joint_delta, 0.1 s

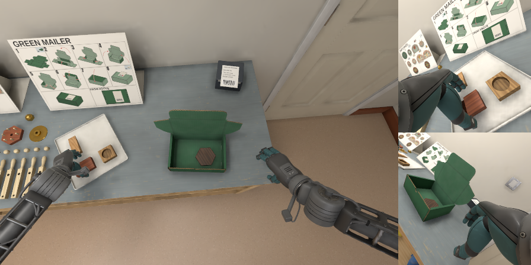R joints -15 79 -35 137 -9 -35 68, 348 -229 945, 21 8 -97, 88 41 22, 60, tips 15 10 124, 21 84 126, 4 84 125, -12 85 122. L joints -34 54 1 116 9 -56 71, 373 457 864, 1 0 -100, -83 -55 -1, 75, tips 15 -2 125, 21 -91 126, 4 -92 126, -12 -92 121. Torso joints 638. Base. Head 0 69. Camera 216 0 1616, 36 0 -93, 0 -100 0

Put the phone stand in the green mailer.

R500501500500500500501500t500500500i500500500m500500500r500500500 L514487482483486509499481t500490500i500510500m500512500r500513500 B500500500 E501500
